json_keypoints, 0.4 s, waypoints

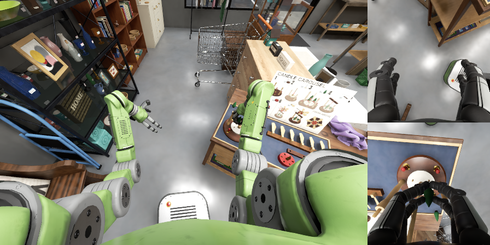R 497 -379 143, 9 -6 -99, 50 87 0, 0, tips 18 -5 146, 18 8 146, -18 14 146, -18 -15 146. L 560 142 128, 19 -42 -89, -88 -47 3, 126, tips 18 74 147, 18 -74 147, -18 -74 147, -18 74 147. Base. Camera 106 -8 737, 57 -6 -82, -10 -100 0
{"right": {"points": [486.1, -372.7, 262.7, 492.1, -388.0, 143.4, 502.1, -370.7, 143.3], "thumb": [18.4, -4.6, 146.0], "index": [18.4, 8.4, 146.2], "middle": [-18.4, 14.4, 145.8], "ring": [-18.4, -14.7, 145.8]}, "left": {"points": [537.3, 192.2, 234.4, 496.1, 107.6, 130.1, 624.7, 176.9, 125.5], "thumb": [18.4, 74.0, 146.6], "index": [18.4, -74.1, 146.5], "middle": [-18.4, -74.1, 146.5], "ring": [-18.4, 74.1, 146.5]}, "base": [0.0, 0.0, 0.000]}

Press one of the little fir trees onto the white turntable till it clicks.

{"right": {"points": [483.9, -371.0, 229.8, 490.0, -386.3, 110.5, 500.0, -369.0, 110.5], "thumb": [18.4, -2.3, 145.1], "index": [18.4, 5.3, 145.1], "middle": [-18.4, 11.0, 144.7], "ring": [-18.4, -11.3, 144.7]}, "base": [-0.1, 0.0, 0.001]}
